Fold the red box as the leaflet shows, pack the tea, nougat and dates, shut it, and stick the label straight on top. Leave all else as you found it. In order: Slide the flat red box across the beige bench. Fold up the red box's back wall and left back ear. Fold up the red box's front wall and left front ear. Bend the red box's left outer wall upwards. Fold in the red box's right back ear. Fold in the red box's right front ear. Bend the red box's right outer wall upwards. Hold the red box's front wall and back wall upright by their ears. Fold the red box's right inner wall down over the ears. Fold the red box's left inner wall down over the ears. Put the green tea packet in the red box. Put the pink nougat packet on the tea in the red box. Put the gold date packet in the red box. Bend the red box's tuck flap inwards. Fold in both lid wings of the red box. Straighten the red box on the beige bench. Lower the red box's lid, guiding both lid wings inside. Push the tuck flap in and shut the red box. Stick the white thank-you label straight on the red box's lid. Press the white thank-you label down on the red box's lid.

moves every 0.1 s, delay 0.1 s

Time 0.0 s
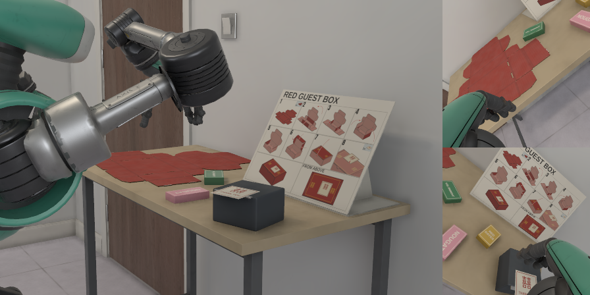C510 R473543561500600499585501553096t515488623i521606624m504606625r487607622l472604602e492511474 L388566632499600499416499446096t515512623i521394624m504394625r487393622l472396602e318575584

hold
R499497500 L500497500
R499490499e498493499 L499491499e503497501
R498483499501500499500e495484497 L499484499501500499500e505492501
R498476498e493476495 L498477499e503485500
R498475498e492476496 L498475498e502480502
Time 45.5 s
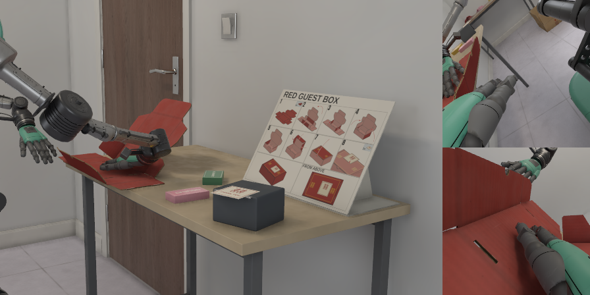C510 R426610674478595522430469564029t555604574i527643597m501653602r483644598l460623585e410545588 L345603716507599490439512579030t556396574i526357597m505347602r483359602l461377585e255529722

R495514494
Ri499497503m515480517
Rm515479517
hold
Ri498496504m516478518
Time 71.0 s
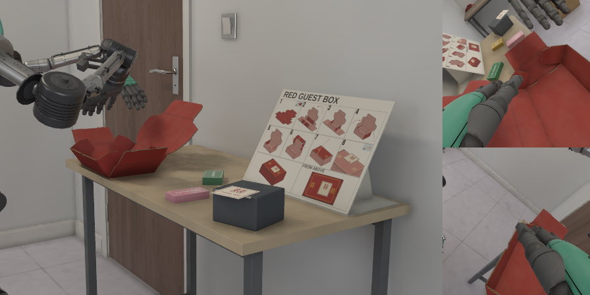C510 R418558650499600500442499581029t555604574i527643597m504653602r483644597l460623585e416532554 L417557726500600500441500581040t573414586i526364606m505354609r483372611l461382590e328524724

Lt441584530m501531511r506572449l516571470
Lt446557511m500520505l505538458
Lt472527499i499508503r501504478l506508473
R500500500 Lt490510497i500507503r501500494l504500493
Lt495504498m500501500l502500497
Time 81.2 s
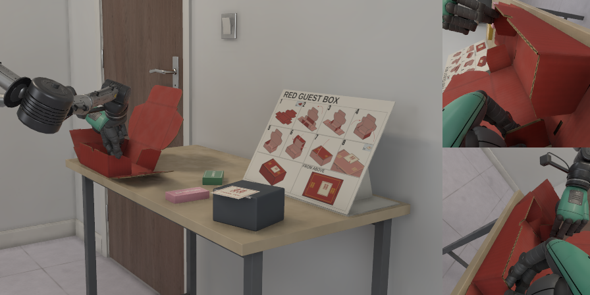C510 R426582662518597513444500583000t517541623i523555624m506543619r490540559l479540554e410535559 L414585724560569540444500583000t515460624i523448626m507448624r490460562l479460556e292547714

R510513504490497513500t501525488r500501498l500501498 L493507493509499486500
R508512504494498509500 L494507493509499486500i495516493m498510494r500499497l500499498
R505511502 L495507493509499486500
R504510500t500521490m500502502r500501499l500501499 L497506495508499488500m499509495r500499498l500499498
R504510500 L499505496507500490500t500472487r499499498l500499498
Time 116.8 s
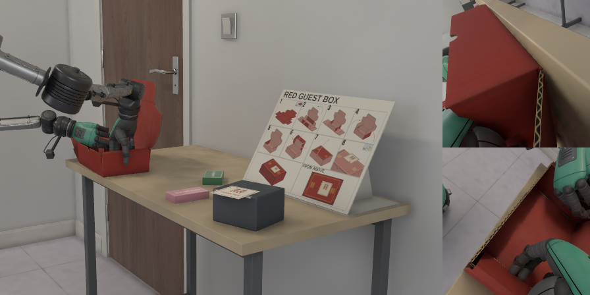C510 R428590673518594473447533578038t515523624i524575625m506576625r490540564l479539558e411529591 L411588725579532553446495584000t516460624i517448626m507448624r490457556l478459551e283563692

R501502501499500500500l500500501
hold
hold
Rt500503500m500499500
Rt500506500
hold
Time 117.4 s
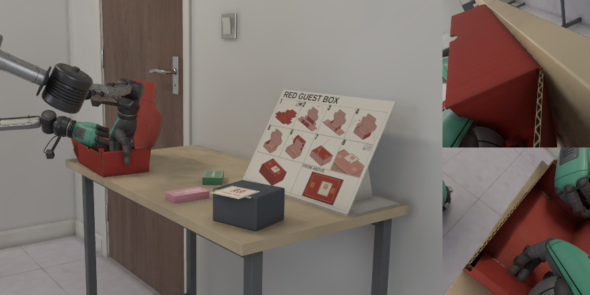C510 R428590674519594471447534578041t515519625i524575625m506576626r490540566l479539560e411529592 L411588725579532553446495584000t516460624i517448626m507448624r490457556l478459551e283563692

Rt500501500
Rt501507499i500495500m500495499r500500499l500500499
R501502501501500501500t501508498i499495499m500494498r500500498l500500498
R502502499t501509498i499494499m500493498r500500497l500500497
R502502498501500501500t500509498i499494499m500492498
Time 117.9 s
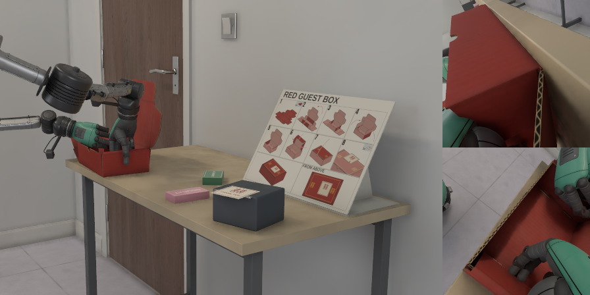C510 R428590673518594472447533578034t515525624i524574625m506575626r490540565l478539558e411529591 L411588725579532553446495584000t516460624i517448626m507448624r490457556l478459551e283563692

R503501498502500501500i500493499r500501498
R503501498502500501500t500507499i500493499m500492498l501501499
R503501498501500501500t500507499i499492499m499491497r500500498
R503501498501500501500t500507499l500501499
R504501498502500501500t501508498i499491498m500490496l500500499
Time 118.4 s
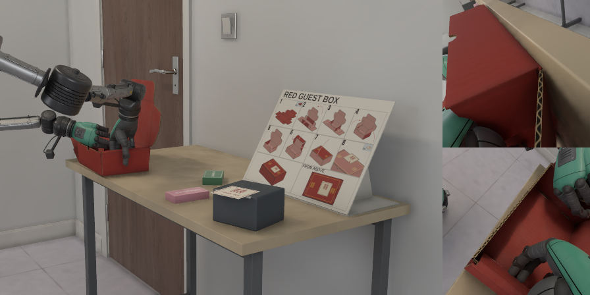C510 R428590673516596475446530579028t515529623i524573625m506573626r490541562l479540556e412530588 L411588725579532553446495584000t516460624i517448626m507448624r490457556l478459551e283563692

R504501499502500502500t501508498i499490498r499501499
Rt501508498m500489496
R503501499501500501500t500509497i499490498l500500499
R503501498502500501500t500510497i499489498m499488496r500500499
Rt501511497
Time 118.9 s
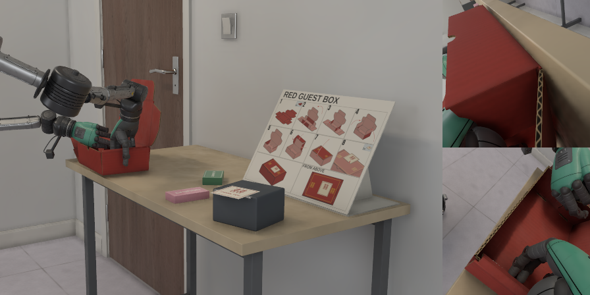C510 R428590672514597479445525580026t515532623i524572625m506572625r490542560l478540555e412531587 L411588725579532553446495584000t516460624i517448626m507448624r490457556l478459551e283563692

Rt501511497i499488497m499487495
R504501500501500500500t501512496i499487497r500500499
Rt501513496m500487495l501501499
R504501499t501514495m500486494
R504501499501501501500t501515495i498487497r500500499
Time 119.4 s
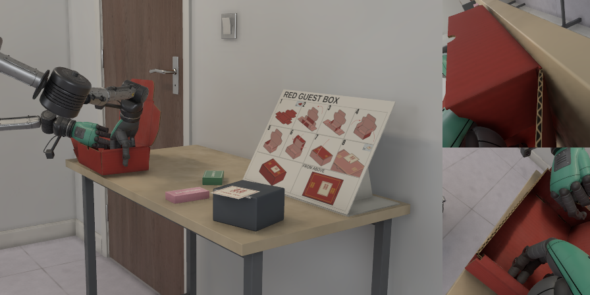C510 R428590672513597480445524580024t515532622i524571625m506571625r490542560l478540554e412531586 L411588725579532553446495584000t516460624i517448626m507448624r490457556l478459551e283563692

Rt501516495i498486497m499486494l500500499
Rt501517494m499485493r500500499
Rt501518494i499485496
Rt502519493m500484493r500500498
hold
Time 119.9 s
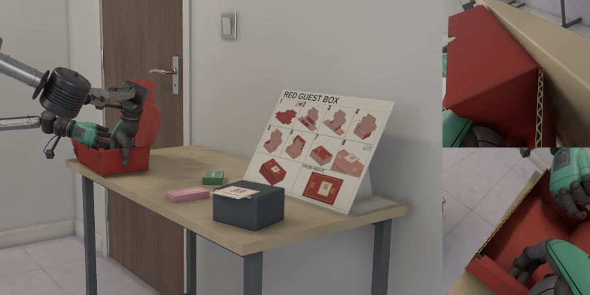C510 R428591672512597481445523580023t515532622i524570625m506571625r490543559l478541553e412531586 L411588725579532553446495584000t516460624i517448626m507448624r490457556l478459551e283563692

R504499499504500502500t502520492i498484495m500483492l500500499
R504498498507500504500
R505498497508501506500t502526491i498480495m499480491
R506497497509501506500t502527490m499480491
R507497497509501506500t502529488i498480494m499479489l500501499
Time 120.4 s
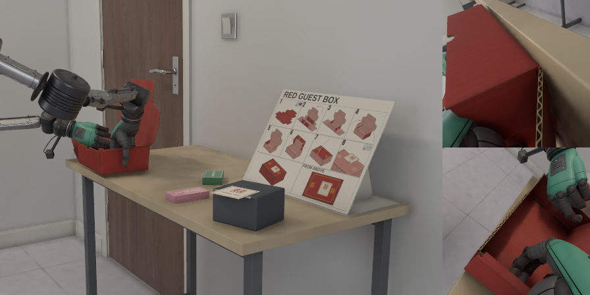C510 R428590672509599486444516581023t516531622i524569625m506570626r490545558l478541552e411532584 L411588725579532553446495584000t516460624i517448626m507448624r490457556l478459551e283563692

R506498497508502505500t502534484i498483494m499484493r500499499
R506499497506502504500t502536484m499486495r500499499
R506499498504501504500r500499499
R506499498t501536483
hold
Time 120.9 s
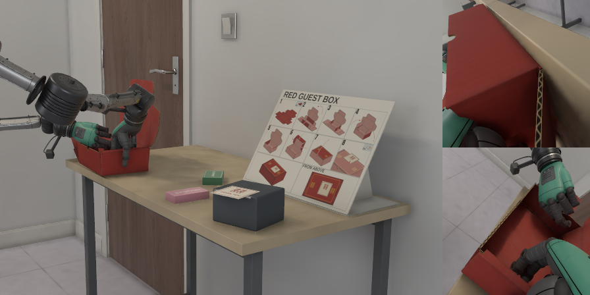C510 R428589672502600497443504582015t516532624i524563624m505561623r490545557l478542551e411534580 L411588725579532553446495584000t516460624i517448626m507448624r490457556l478459551e283563692

hold
R505499498503502503500
R506499497506502504500e501500491
R506499497506502505500
R506499497505502505500
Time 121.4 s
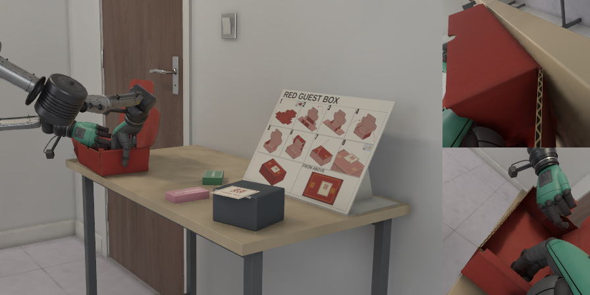C510 R428589671500600502443499582014t516533624i524562624m505561624r490544556l478542551e411534578 L411588725579532553446495584000t516460624i517448626m507448624r490457556l478459551e283563692

R506499498504502504500
R506499498
R506499498502502503500
Rt500536482i497485494
hold
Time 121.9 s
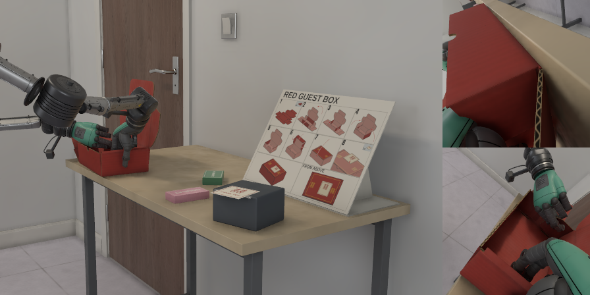C510 R428589671497600505443494582014t516532624i524562624m505560623r490545557l478542551e411535577 L411588725579532553446495584000t516460624i517448626m507448624r490457556l478459551e283563692

hold
R504499499496503499500t499520493i499492497m501494497
R503500501491504495500t501500500i501500500m500499500r500500501
R502502502488504493500t500499500i501501500m500501500r500500501
R501506503488502494500t500497500i500501500m499500500
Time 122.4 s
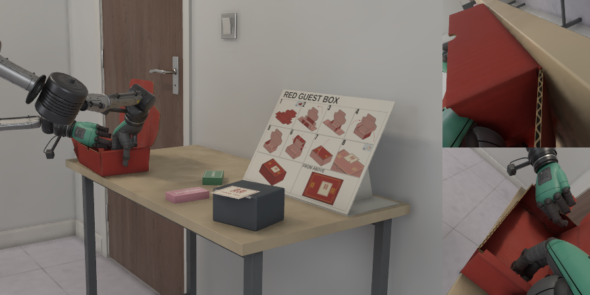C510 R429589671504600494445507583018t516532624i524565625m505564624r490544557l478542551e412533580 L411588724579532553446495584000t516460624i517448626m507448624r490457556l478459551e283563692

R501507503489501494500t500497500m500500499
R501508502491500495500t500497500i500501500m500501500
R501507501494500497500t500497500i500502500m500502500
Ri500502500
hold
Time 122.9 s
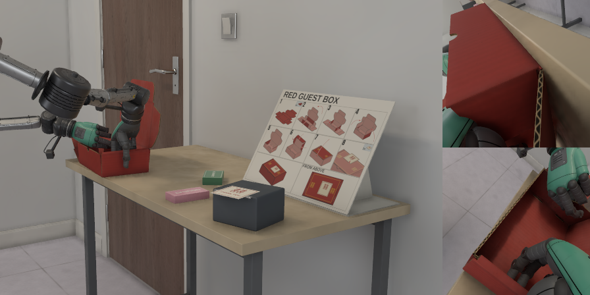C510 R429591672511598482446521582025t516527624i524568624m505567624r490544557l478542551e412531585 L411588724579532553446495584000t516460624i517448626m507448624r490457556l478459551e283563692

hold
Rt499502500i499503501m501503501r500496509l501497509
Rt499504500
Rt499504500m501502501
Rt500504500
R501503500t500503500
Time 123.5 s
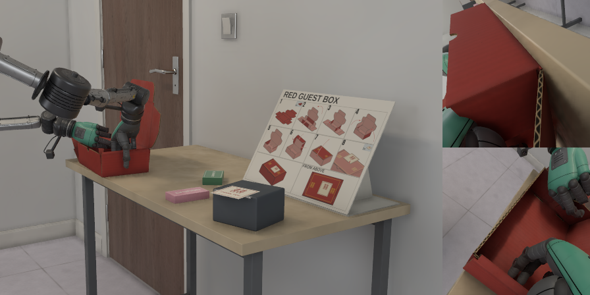C510 R429591672511598482446521582025t515531624i523571625m506570625r490541565l478539560e412531585 L411588724579532553446495584000t516460624i517448626m507448624r490457556l478459551e283563692

Rt501505498i500496499m500497499
R502503500t502520492i499488497m500489496r500500498l501501498
R502502500500501501500t504533485i498482495m500483494r500500497
R502501500502501502500t504535482i498482494m499483493r500500497l501500497
R502500500504501502500t504535482i499486495m499486494r500500497l501500497
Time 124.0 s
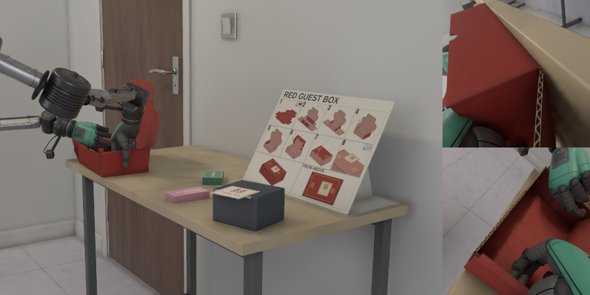C510 R429592671511598482446521582015t515534623i523564624m506564623r490542564l479540558e412531585 L411588724579531553446495584000t516460624i517448626m507448624r490457556l478459551e283563692

R502499500505501503500t505536482r500500497
R503499500505501504500i499488496m500488495r500500497l500500498
R503498500505501504500r500500497l500500498
R503498500505501503500r500500498l500500498
R503499500504501503500m500489495r500500498l500501498
